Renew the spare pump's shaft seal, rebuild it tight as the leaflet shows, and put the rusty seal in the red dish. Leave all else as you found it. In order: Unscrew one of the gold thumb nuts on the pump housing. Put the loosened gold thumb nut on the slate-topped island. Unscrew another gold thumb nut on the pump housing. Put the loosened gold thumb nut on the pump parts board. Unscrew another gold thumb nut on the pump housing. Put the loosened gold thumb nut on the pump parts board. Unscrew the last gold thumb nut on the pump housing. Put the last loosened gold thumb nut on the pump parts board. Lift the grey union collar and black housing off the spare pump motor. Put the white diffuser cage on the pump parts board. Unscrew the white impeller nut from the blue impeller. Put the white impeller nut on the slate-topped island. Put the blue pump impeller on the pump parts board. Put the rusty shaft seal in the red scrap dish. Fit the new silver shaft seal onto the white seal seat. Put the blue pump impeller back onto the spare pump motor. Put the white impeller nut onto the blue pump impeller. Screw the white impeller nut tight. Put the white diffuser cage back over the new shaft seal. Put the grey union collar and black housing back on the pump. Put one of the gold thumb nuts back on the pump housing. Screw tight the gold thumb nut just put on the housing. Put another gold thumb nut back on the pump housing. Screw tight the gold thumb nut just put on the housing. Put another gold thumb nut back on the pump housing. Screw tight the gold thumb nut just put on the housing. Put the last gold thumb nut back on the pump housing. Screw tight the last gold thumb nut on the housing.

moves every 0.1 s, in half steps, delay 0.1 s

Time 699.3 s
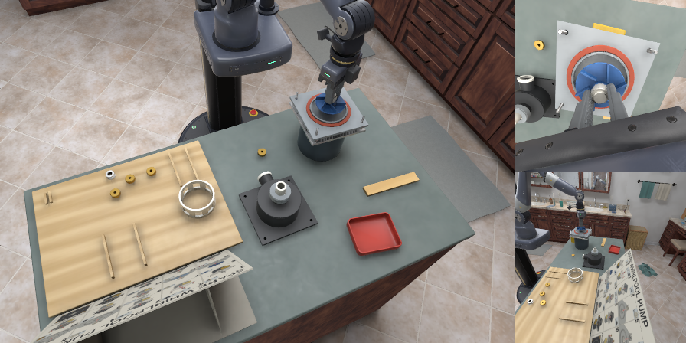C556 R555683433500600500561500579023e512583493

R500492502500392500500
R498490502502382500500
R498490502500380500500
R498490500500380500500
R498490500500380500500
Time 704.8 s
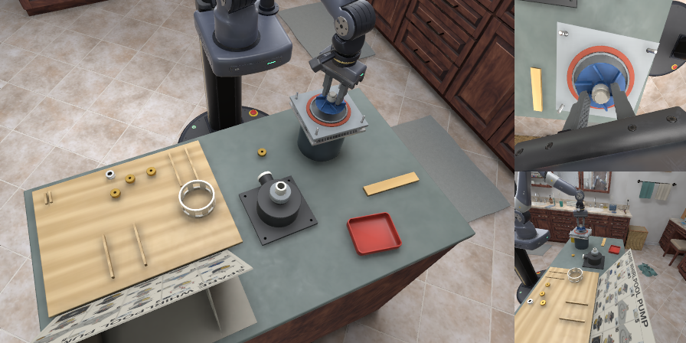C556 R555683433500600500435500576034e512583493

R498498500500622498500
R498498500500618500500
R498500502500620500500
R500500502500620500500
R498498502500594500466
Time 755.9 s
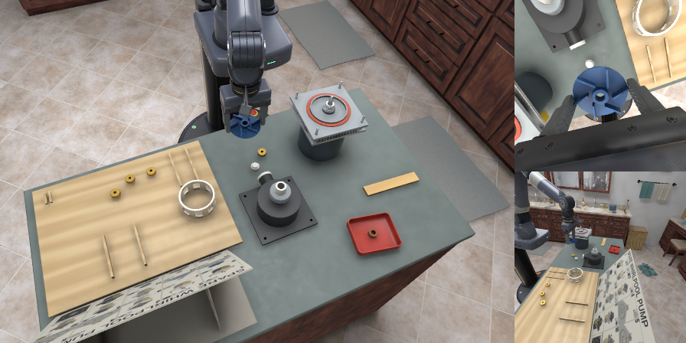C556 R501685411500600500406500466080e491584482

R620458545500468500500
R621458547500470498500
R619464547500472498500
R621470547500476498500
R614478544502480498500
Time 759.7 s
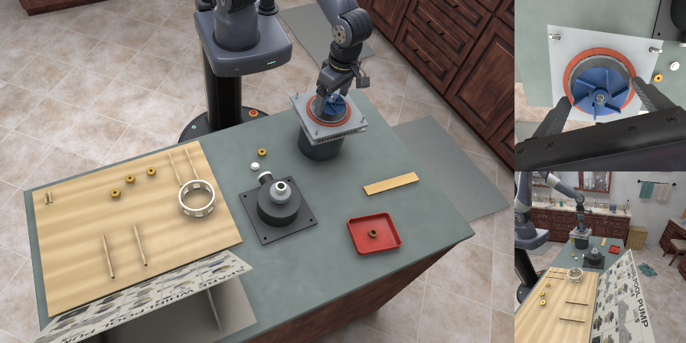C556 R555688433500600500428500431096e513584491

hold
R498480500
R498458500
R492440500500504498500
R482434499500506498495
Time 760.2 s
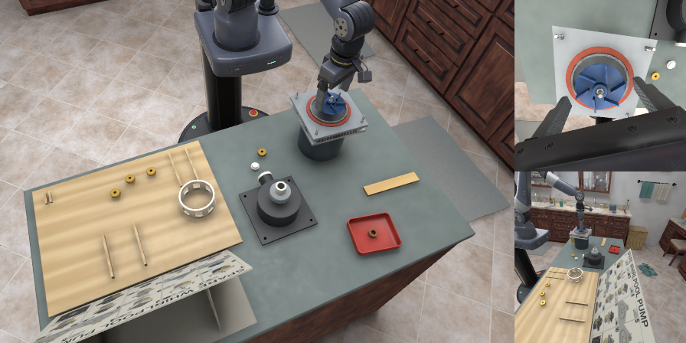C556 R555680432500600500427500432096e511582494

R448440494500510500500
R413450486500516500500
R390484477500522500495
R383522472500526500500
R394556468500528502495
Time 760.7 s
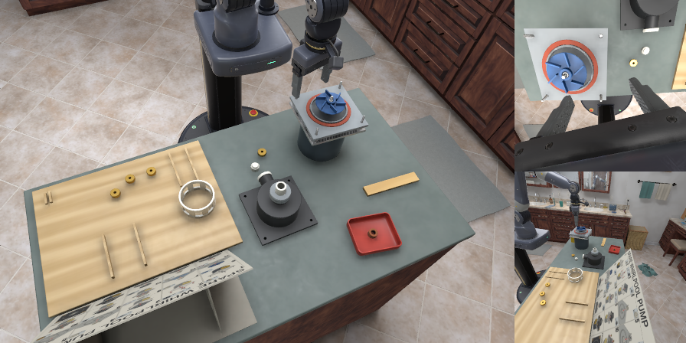C556 R536672428501600500418501443086e502578498

R405576466500532502500
R422594463500534502495
R434604461500532500500
R447612459500530500495
R454612461498526502500
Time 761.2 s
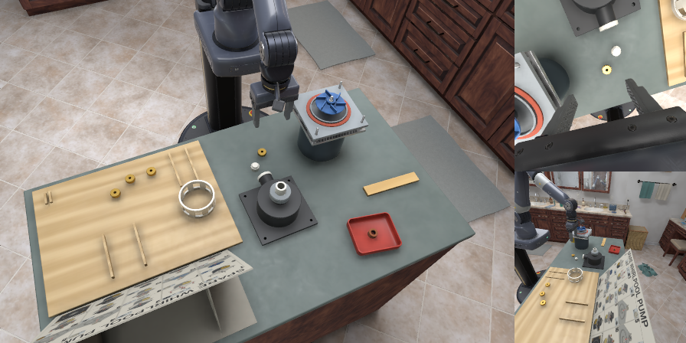C556 R512698417501600501404501471071e498586481

R464608465498522502495
R472598466498518500500
R480574474498512500495
R487550483
R493524493500502500495
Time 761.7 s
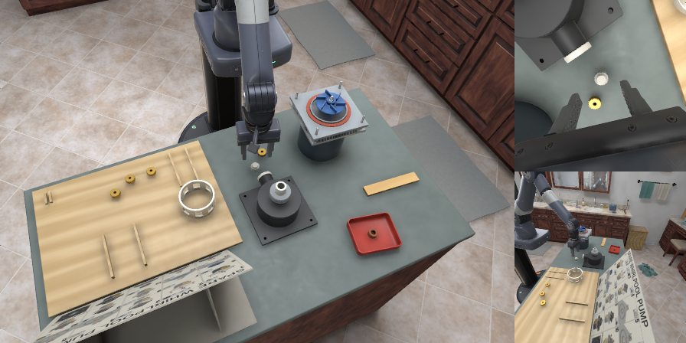C556 R506720410500600500401500485061e497597466

R496508499500502500500
R500500502498502500495
R500498502
R500498502500500500495
hold
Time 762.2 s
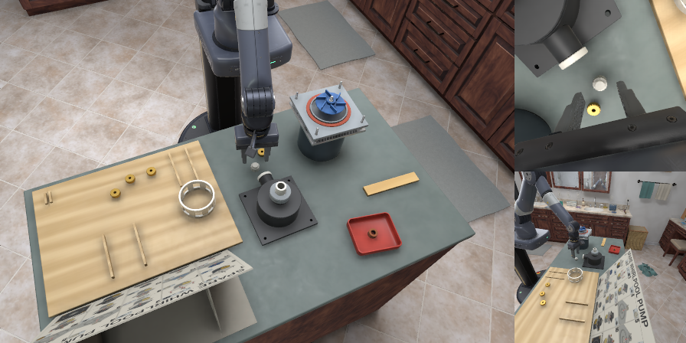C556 R505722409500600500401500486046e497599463

R500502502500498500496
R500520502
R500540502500500500500
R500546500
R500540500
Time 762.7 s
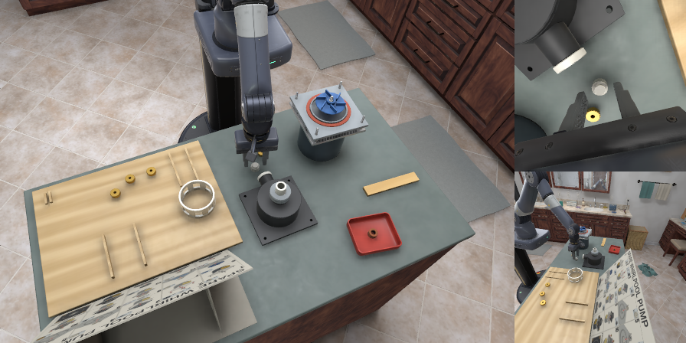C556 R505729409500600500401500486042e497603460

R500524502
hold
hold
R500498502500500500460
R500498500500500500460
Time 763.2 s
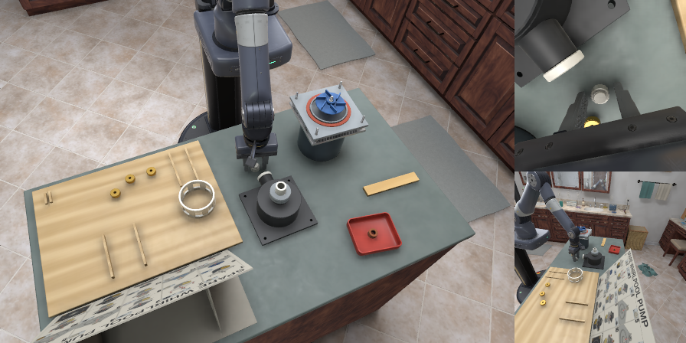C556 R505733409500600500401500486037e498605458

R500498500500500500463
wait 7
R500498502
hold
hold
R500478500500488500500
R500452500500474500500
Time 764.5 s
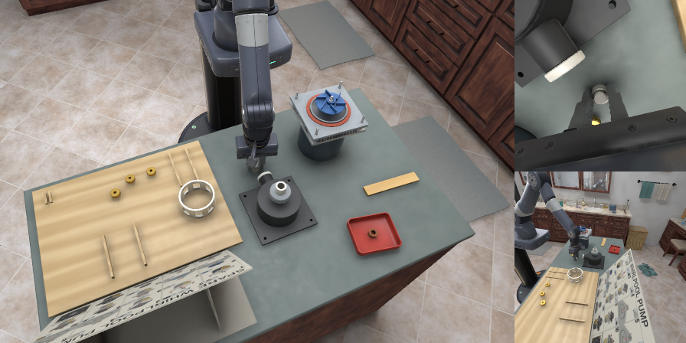C556 R505732409500600500401500485024e498604459

R504422499500448500500
R512402500500424500500
R523398506500406500500
R532402514500394500500
R537410519500388500500
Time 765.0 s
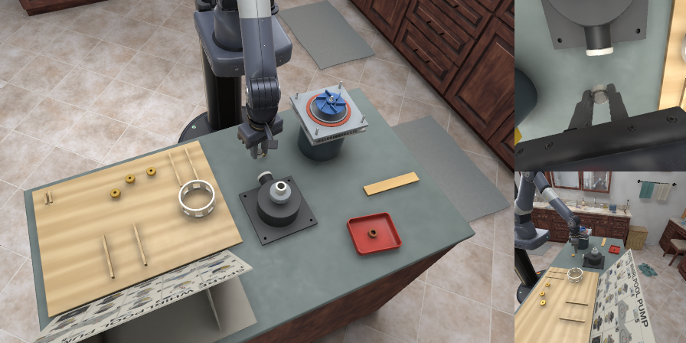C556 R508712409500600500423500436024e498594469

R538422524500388500500
R540432524500388500500
R542436524502386500500
R542440526502388500500
R546442527500388500500
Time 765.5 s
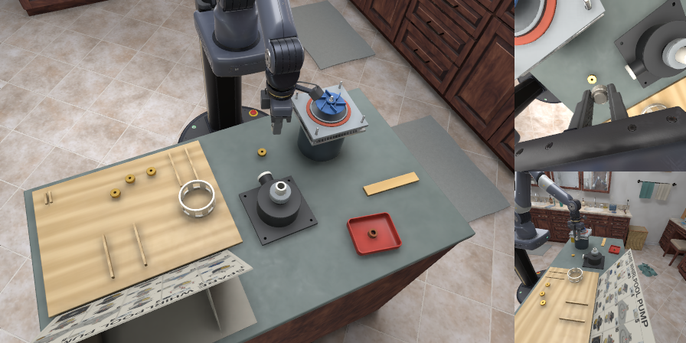C556 R519691414500600500517500402024e500585482

R551446530500388500500
R557448533500388500500
R568450537500388500500
R578454541500390500500
R586466543502400500500
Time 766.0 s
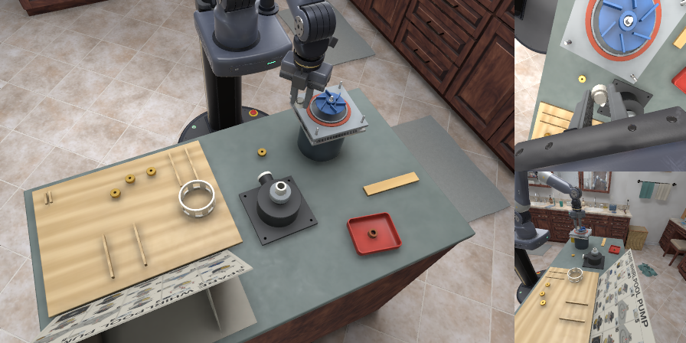C556 R537675424499600499597500476024e504580494

R586478543502412498500
R571490534500434498500
R549498521500458498500
R524500511500480498500
hold
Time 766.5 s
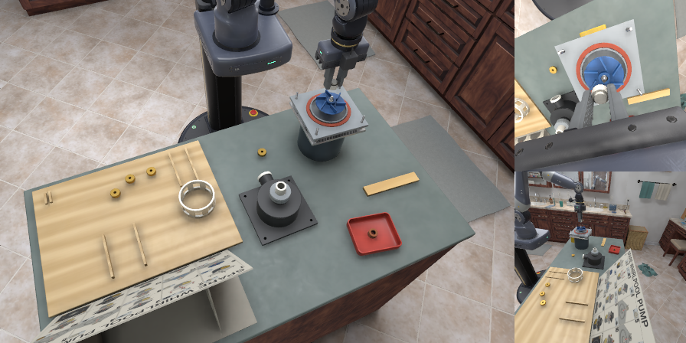C556 R555672433500600500593500538024e509580497

R498498502500500500500
R498498502500500500500
R498502500
R498518500
R498536502
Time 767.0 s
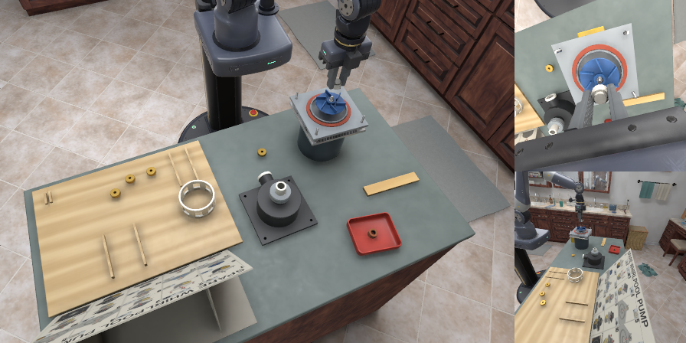C556 R555672433500600500592500539024e510581496

R498540502
R498538502
R498530500
R498522502
R498516502
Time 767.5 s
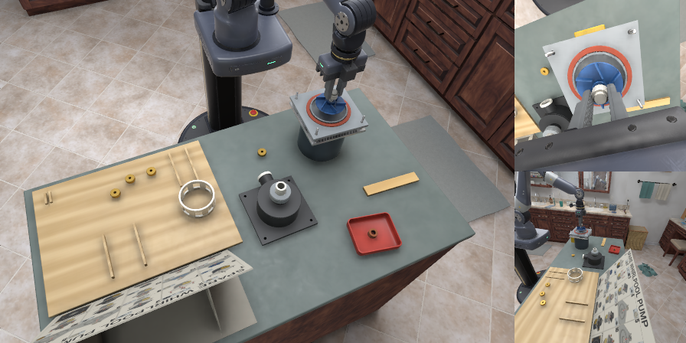C556 R555682433500600500592500539024e512582493

hold
hold
R500504500500550500500
R500504500500600500500
R500504500500618500500
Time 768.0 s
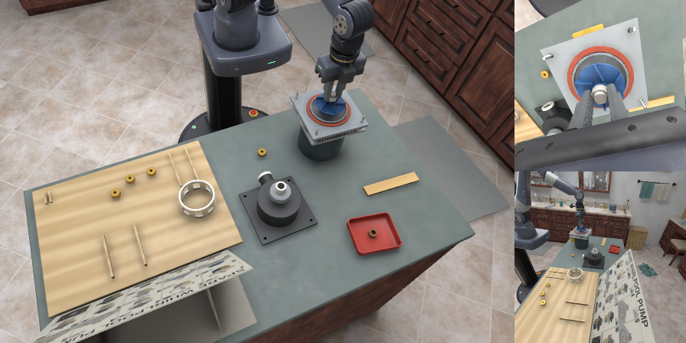C556 R555683433500600500599500515024e512582493

R500504500500620500500
R500504500500622500500
R498504500500622500500
R498504502500622500500
R498504502500622500500
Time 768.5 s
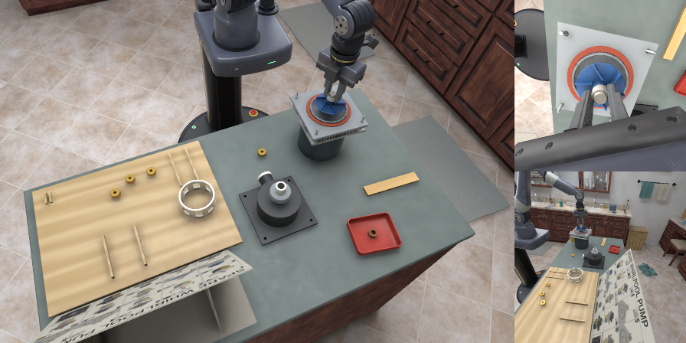C556 R555683433500600500566500425024e512583493

R498504502500622500500
R498504502500624500500
R498502502500622500500
R498502502500620500500
R498502502498622500500
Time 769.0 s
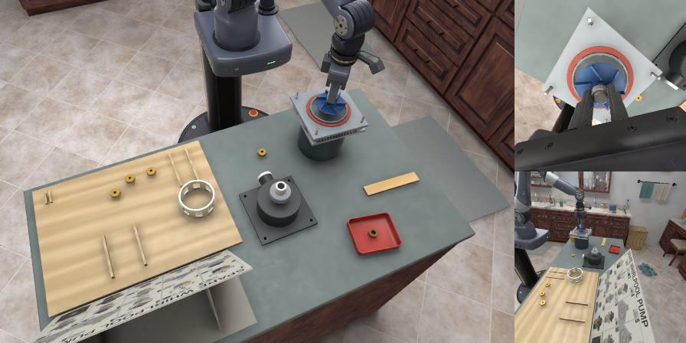C556 R555683433500600500451500413024e512583493

R498502502500622500500
R500502502500624500500
R499502504500624500500
R499502504500620500500
R499502504500620500500
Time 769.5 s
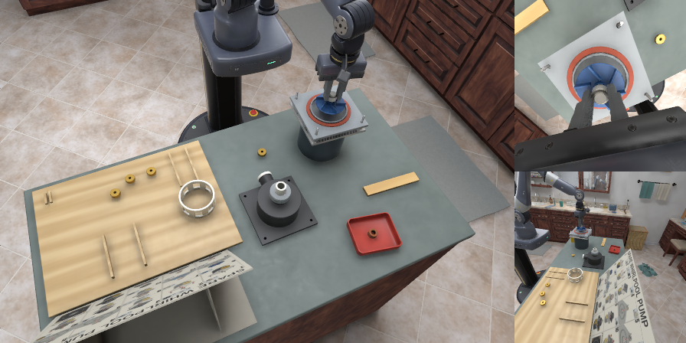C556 R555683433500600500400500507024e512583493

R500502502500624500500
R500502502500622500500
R500502502500622500500
R500502502500620500500
R500502502500620500500
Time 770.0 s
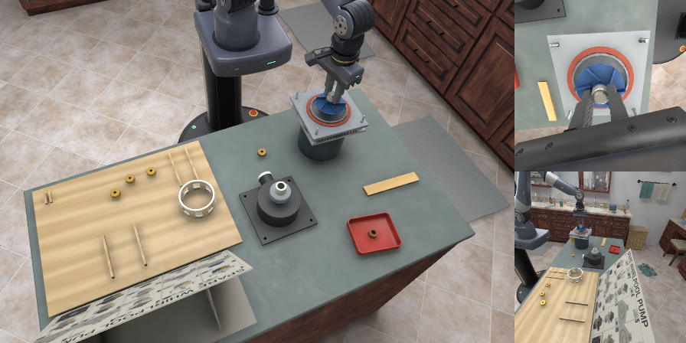C556 R555683433500600500454500589024e512583493

R502502502500622500500
R502502502500622500500
R500502502498614500500
R500502502498570500500
R500502500500526500500
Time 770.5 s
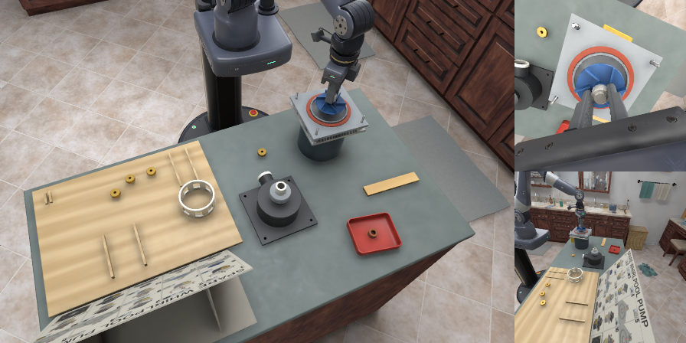C556 R555683433500600500563500578024e512583493

hold
hold
R500502500500500500510
hold
R500500502
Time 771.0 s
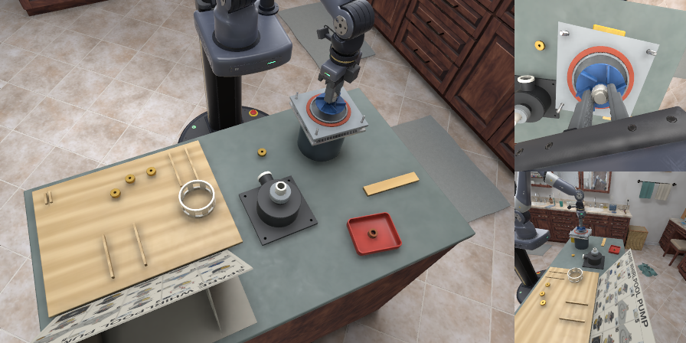C556 R555683433500600500567500574033e512583493

hold
R498498502500492500500
R498498500500450500500
R498496500500406500500
R498496502500384500500
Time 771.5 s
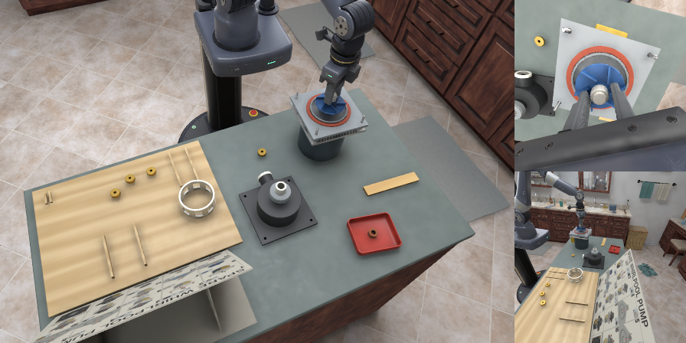C556 R555683433500600500546500589034e512583493

R498498502500380500500
R498498502500380500500
R498498500500378500500
R498498500500378500500
R498500502500378500500
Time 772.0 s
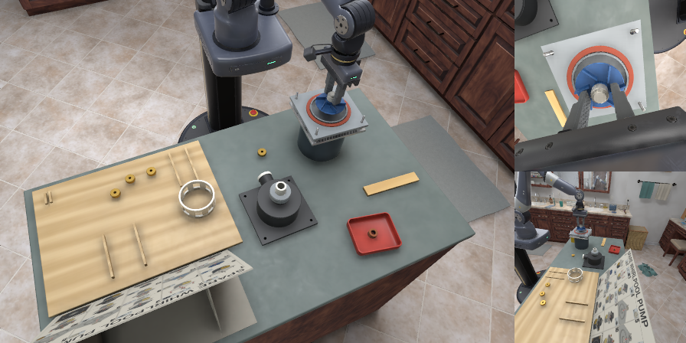C556 R555683433500600499440500580034e512582493

R498500502502380500500
R498498502502382500500
R498498500500380500500
R498498502500378500500
R500500502500378500500
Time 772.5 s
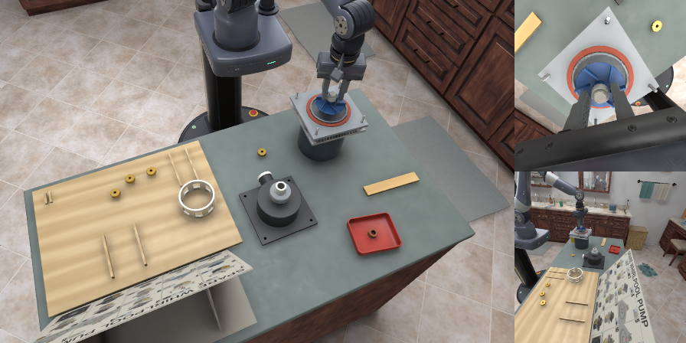C556 R555683433500600500402500482034e512582493

R500500502500378500500
R498500500500382500500
R498498500500380500500
R498498502500378500500
R498498502500380500500
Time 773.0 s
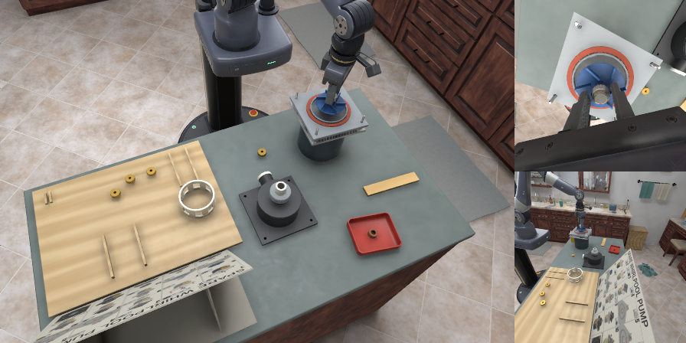C556 R555683433500600500474500403034e512582493

R498498502500380500500
R498500500500380500500
R498500500500378500500
R498500502500380500500
R498498502500380500500
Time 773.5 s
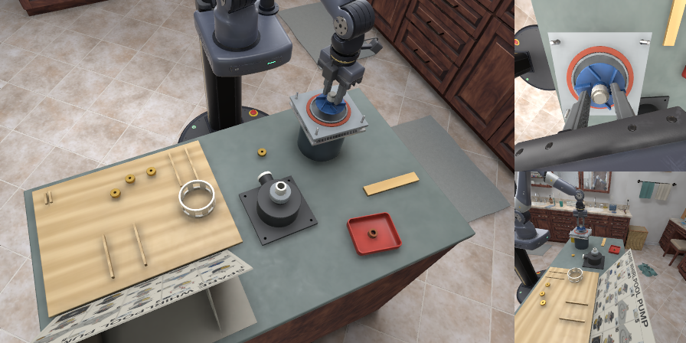C556 R555683433500600500576500435034e512583493

R498498502500380500500
R498498502498380500500
R500500502498388500466
R500498500500430500500
R498498500
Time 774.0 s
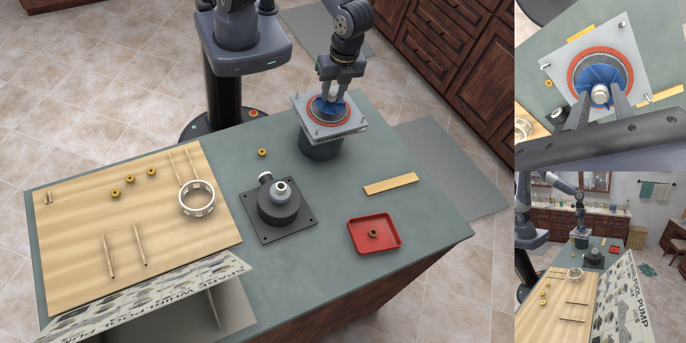C556 R555683433500600500594500535026e512583493

hold
R500498500500508500500
R500500500500550500500
R500502500500596498500
R500502500498618498500
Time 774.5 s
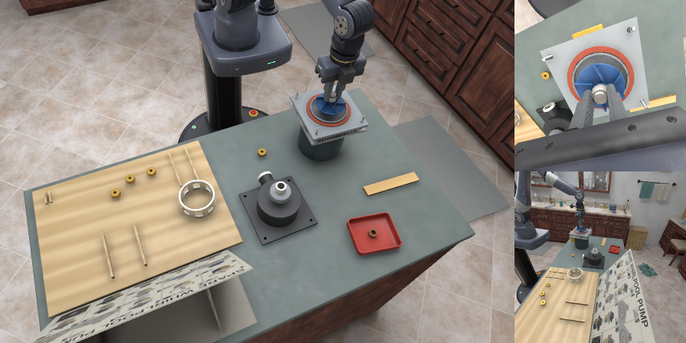C556 R555683433500600500599500515022e512583493

R500504500498622500500
R500504500500622500500
R498504500500622500500
R498504500500622500500
R498504502500622500500
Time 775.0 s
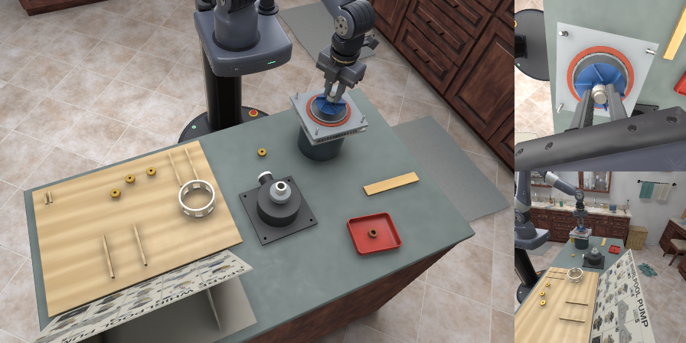C556 R555683433500600500556500417022e512583493

R498504502498622500500
R498504502500622500500
R498504502500622500500
R498504502500622500500
R498504502500622500500
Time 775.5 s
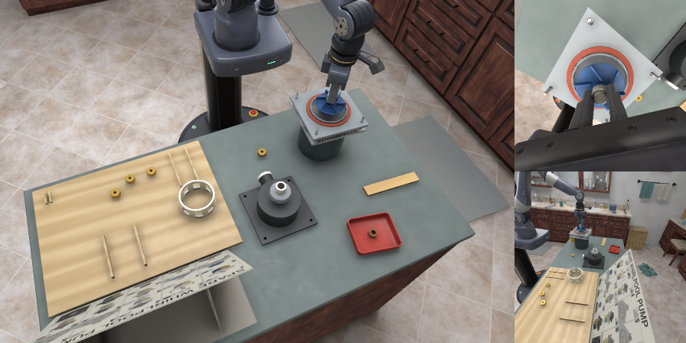C556 R555683433500600500460500408022e512583493

R498504502500622500500
R500504502500622500500
R499504504500624500500
R499502504498622500500
R499502504500622500500
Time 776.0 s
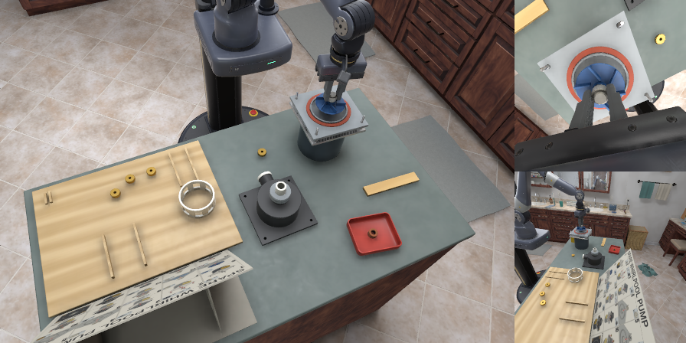C556 R555683433500600500400500507022e512583493

R500502502500620500500
R500502502500622500500
R500502502500622500500
R500502502500622500500
R500502502500624500500
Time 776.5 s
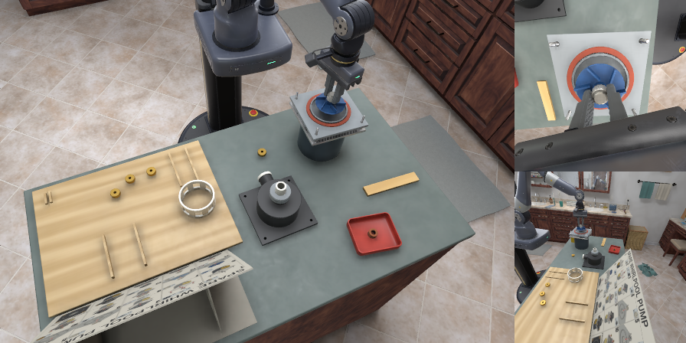C556 R555683433500600500463500593022e512583493

R502502502498622500500
R502502502498620500500
R502502502500614500500
R500502502500572500500
R500502500498528500500
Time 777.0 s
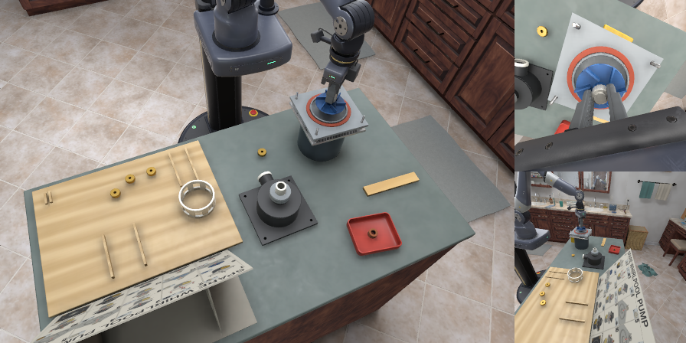C556 R555683433500600500557500582022e512583493

hold
hold
R500502500500502500512
hold
hold
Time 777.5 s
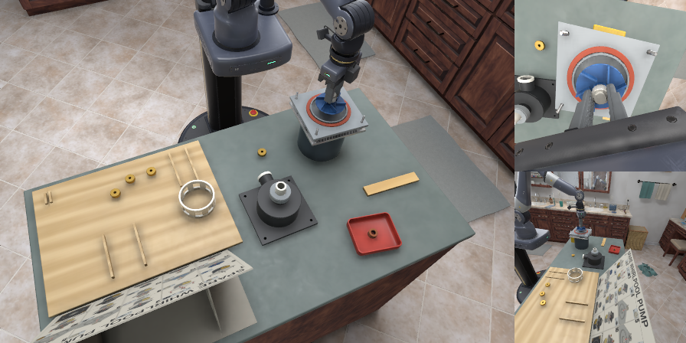C556 R555683433500600500567500575023e512583493

hold
R498498502498492500500
R498498502498450500500
R498496502500406500500
R498496502502384500500
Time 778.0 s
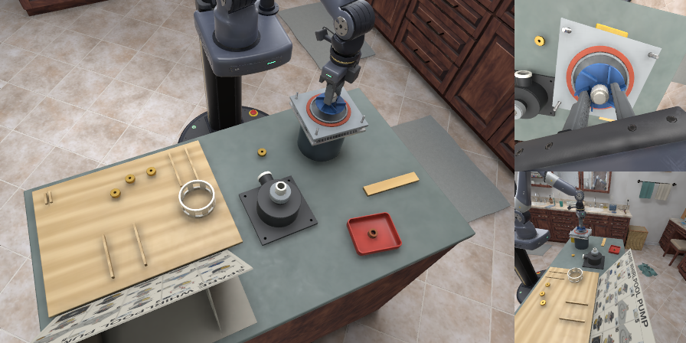C556 R555684433500600499546501589034e512583493

R498498500500380500500
R498498500500378500500
R498498502500382500500
R498498502500380500500
R498500502502380500500
